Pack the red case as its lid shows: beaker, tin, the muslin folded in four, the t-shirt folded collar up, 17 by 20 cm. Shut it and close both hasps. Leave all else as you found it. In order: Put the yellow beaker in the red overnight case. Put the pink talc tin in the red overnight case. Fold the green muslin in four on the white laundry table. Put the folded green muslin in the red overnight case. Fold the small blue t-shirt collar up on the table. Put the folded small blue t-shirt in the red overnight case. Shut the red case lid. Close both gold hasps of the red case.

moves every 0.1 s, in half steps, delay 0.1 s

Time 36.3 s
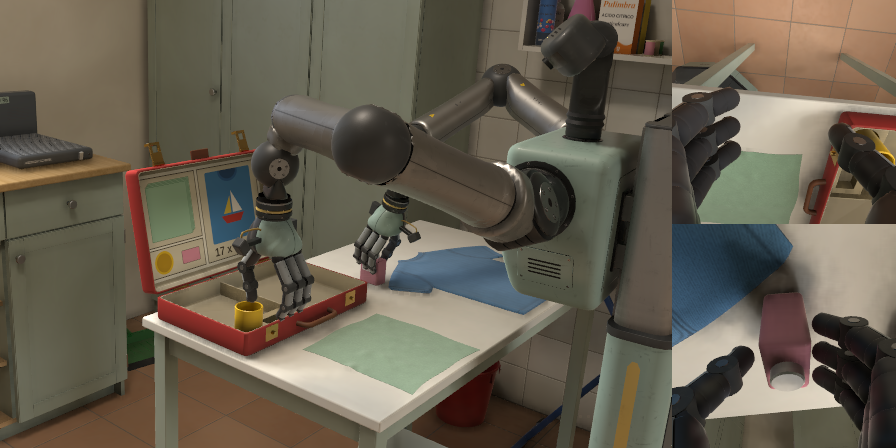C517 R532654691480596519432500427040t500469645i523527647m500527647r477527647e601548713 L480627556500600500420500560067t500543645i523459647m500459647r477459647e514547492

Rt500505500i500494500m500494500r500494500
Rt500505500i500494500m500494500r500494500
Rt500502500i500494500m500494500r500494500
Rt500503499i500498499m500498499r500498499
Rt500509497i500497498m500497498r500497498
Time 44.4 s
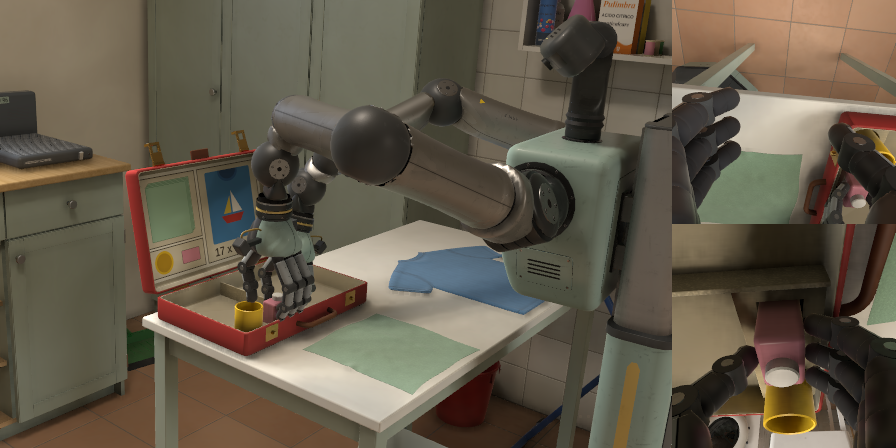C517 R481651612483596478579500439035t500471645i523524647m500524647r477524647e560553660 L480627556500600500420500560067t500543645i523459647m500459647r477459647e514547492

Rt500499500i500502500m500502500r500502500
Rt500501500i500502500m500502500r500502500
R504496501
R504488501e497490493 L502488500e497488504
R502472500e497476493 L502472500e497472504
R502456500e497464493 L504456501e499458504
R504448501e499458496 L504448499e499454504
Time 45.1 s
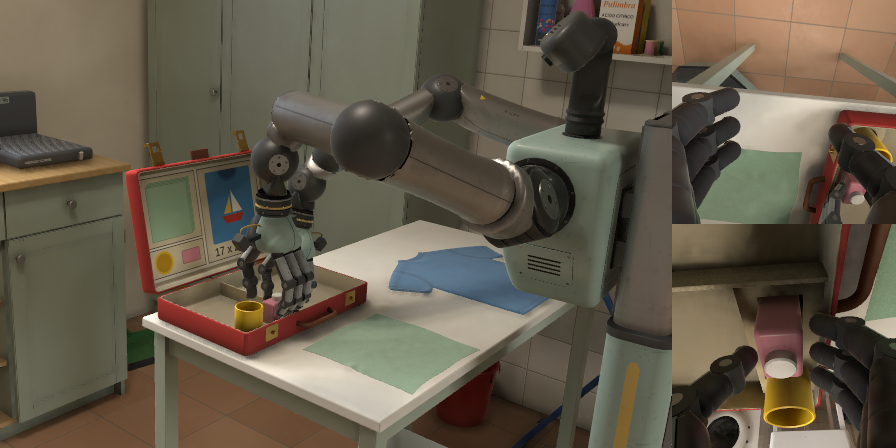C517 R481647612483596478579500439039t500471645i523527647m500527647r477527647e560548660 L480623556500600500420500560067t500543645i523459647m500459647r477459647e514541492

R504446501e499456496 L504444501e499452504
R504452501e499460496 L504450501e497454504
R502458500e497462495 L502458500e497456504
R502468500e495468495 L502470500e495460503
R504484501 L502484500
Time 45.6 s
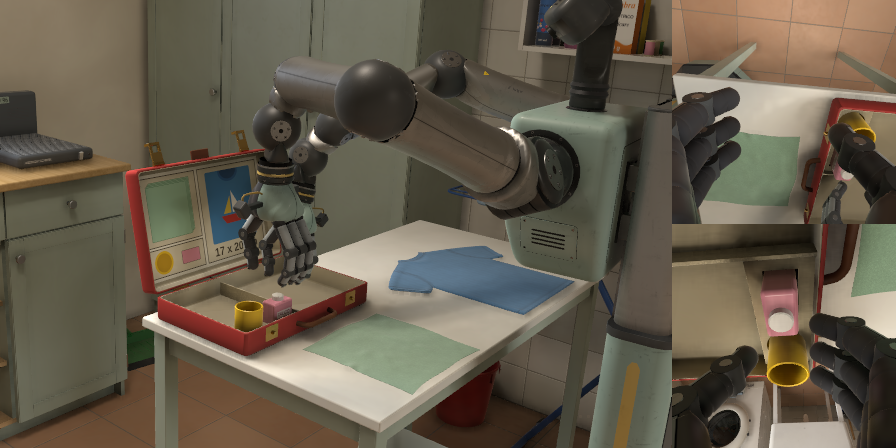C517 R481634612483596478579500439038t500471645i523527647m500527647r477527647e560536660 L480610556500600500420500560067t500543645i523459647m500459647r477459647e514529492

R504496501
hold
hold
hold
R515496505502500498500t500502500i500498500m500498500r500498500 L510502510t500498500i500502500m500502500r500502500
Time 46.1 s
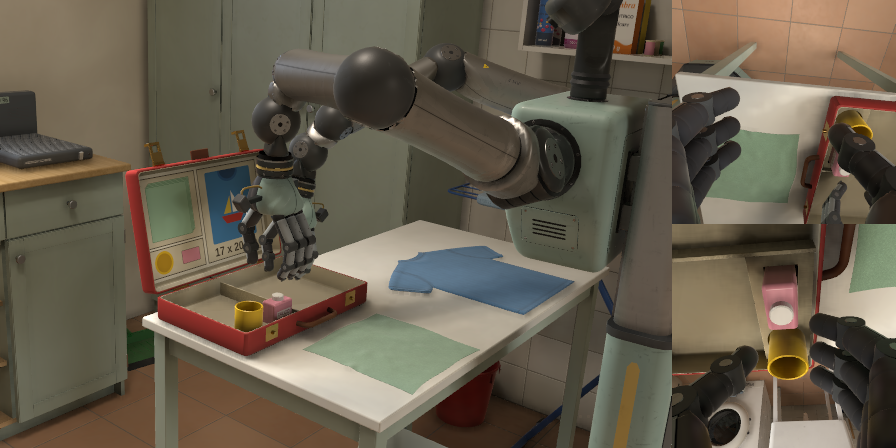C517 R481633612483596478579500439038t500471645i523527647m500527647r477527647e560535660 L480609556500600500420500560067t500543645i523459647m500459647r477459647e514529492

R530498512t500505500i500495500m500495500r500495500 L518508522t500495500i500505500m500505500r500505500
R546498517503502496500t500505500 L526516535500502500500t500492500i500509500m500509500r500509500
R559500523505502495500t500502500i500499500m500499500r500499500 L530522546t500489500i500511500m500511500r500511500
R574502528507500493500t500506498i500497499m500497499r500497499 L537532554500502502500t500488500i500512500m500512500r500512500
R586504532510500492500t500501500i500499500m500499500r500499500 L542540561t500488500i500512500m500512500r500512500
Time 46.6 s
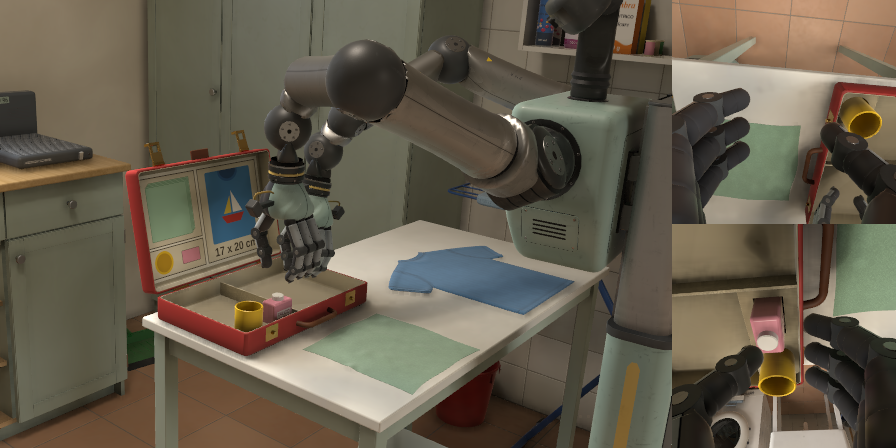C517 R491634617486597482579500438031t500475645i523523647m500523647r477523647e563532665 L485614564500600500421500561050t500536645i523468647m500468647r477468647e512527496

R589504537510500492500t500505499i500497499m500497499r500497499 L541546565500502500500t500489500i500506500m500506500r500506500e465502559
R589508537510500492500t500508498i500495499m500495499r500495499e525474529 L539552562t500494500i500505500m500505500r500506500e460514562
R589514537510500490500t500501500i500499500m500499500r500499500 L536560560t500498499i500502499r500502499e458528561
R585522536510502490500t500498501i500501501 L532562557t500495498i500505499m500505499r500505499e462528564
R583534536510502492500i500502501m500502501r500502501 L529568552t500498500i500501500m500501500r500501500e464538564
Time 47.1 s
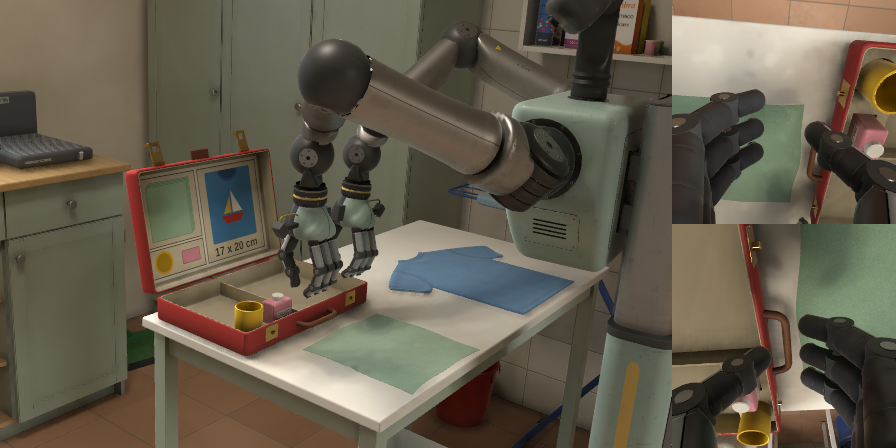C517 R517637628494600493579500438022t500480644i523520646m500520646r477520646e570524677 L496631583500600499421501562029t500525645i523478647m500478647r477478646e500530515

R579540535510500492500 L524568547e466546561
R567540531508500491500 L519562538i500499500e474540552
R552534526505500493500 L515554529e481532545
R539526518505500497500 L510540520500500502500e484534530
R530520514505500497500 L508528514e487536518
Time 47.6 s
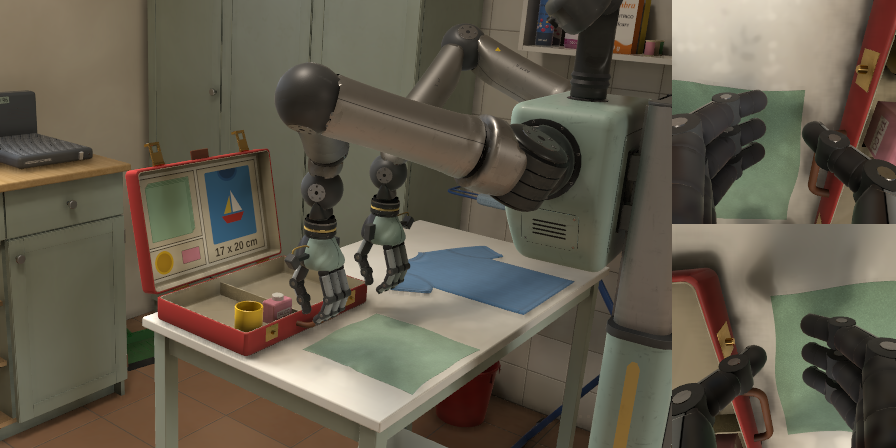C517 R532647636499600499578500438026t500477645i523521647m500521647r477521647e572526681 L500647593500600499421501562027t500523645i523479647m500478647r477478647e493540528

R517510507 L505514507e492524509
hold
hold
hold
hold
R502498502 B499501500
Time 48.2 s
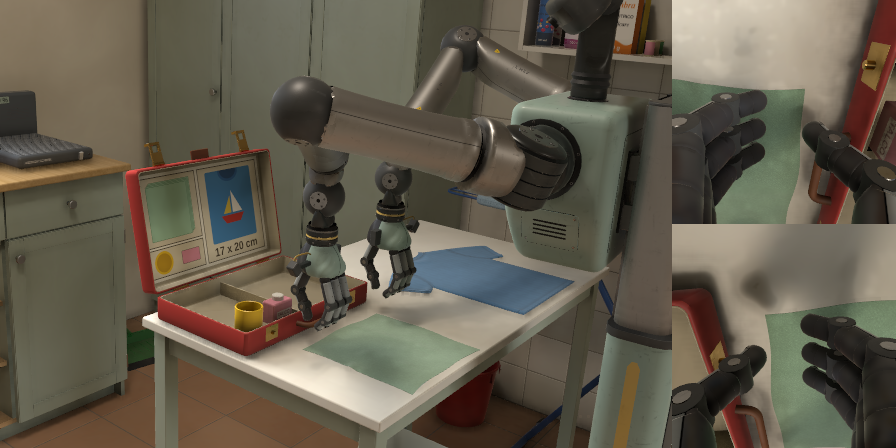C517 R534649637500600500578500438026t500477645i523521647m500521647r477521647e572527681 L500649594500600499421500562027t500523645i523479646m500478647r477478647e492543529

R499498504 L501498504
R499498506 L501498506 B497502499
R500500508 L500498508 B496503499
R500500510 L500498508 B495504499
R498498510500498502500 L499498508 B495504499
